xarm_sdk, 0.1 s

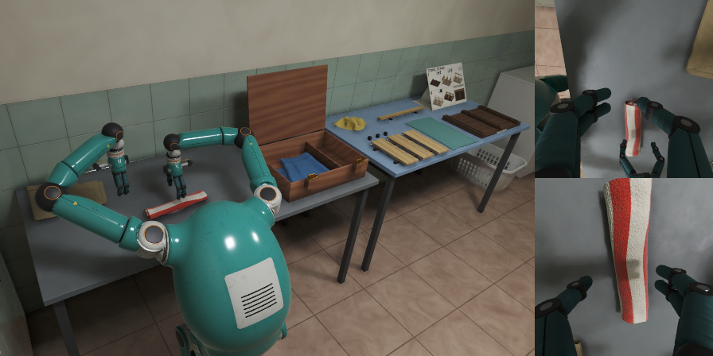R 481 -11 90, 1 -1 -100, -100 -5 -1, 88, tips 0 -53 146, 12 52 147, -12 52 147. L 414 232 218, -1 1 -100, 100 0 -1, 36, tips 0 27 145, 12 -26 147, -12 -26 146. Base. Camera -911 523 1153, 67 -49 -55, -55 -83 8
right.set_servo_cartesian([480.9, -11.4, 89.8, -179.6, -0.4, -87.0])
right.set_gripper_position(594)
right.move_thumb(0.0, -53.3, 145.6)
right.move_index(11.5, 52.0, 146.6)
right.move_middle(-11.5, 51.8, 146.8)
left.set_servo_cartesian([413.7, 232.3, 217.9, -179.6, -0.7, 90.1])
left.set_gripper_position(241)
left.move_thumb(0.0, 27.1, 145.3)
left.move_index(11.5, -25.6, 146.7)
left.move_middle(-11.5, -26.0, 146.4)
base.move(0.0, 0.0, 0.0)

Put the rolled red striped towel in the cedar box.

right.set_servo_cartesian([480.8, -11.5, 89.7, -179.6, -0.3, -87.1])
right.set_gripper_position(598)
right.move_thumb(0.0, -53.9, 145.5)
right.move_index(11.5, 52.3, 146.6)
right.move_middle(-11.5, 52.1, 146.8)
left.set_servo_cartesian([413.8, 232.4, 218.5, -179.6, -0.8, 90.1])
left.set_gripper_position(240)
left.move_thumb(0.0, 27.5, 145.1)
left.move_index(11.5, -25.9, 146.7)
left.move_middle(-11.5, -25.8, 146.4)
base.move(-0.2, 0.0, 0.0)
